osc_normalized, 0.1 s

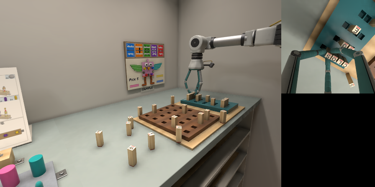R 666 -404 57, 3 2 -100, -14 99 2, 14, tips 0 -12 199, 12 6 199, -13 7 199. Base. Camera 183 303 258, 81 -53 -23, -56 -83 -5

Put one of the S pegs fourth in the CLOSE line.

[0.000, 0.000, 0.000, 0.000, 0.000, 0.000, 1.00, 0.000, 0.000, 0.000, 0.000, 0.000, 0.000, 0.000, 0.000, 0.000, 0.000, 0.000, 0.000]
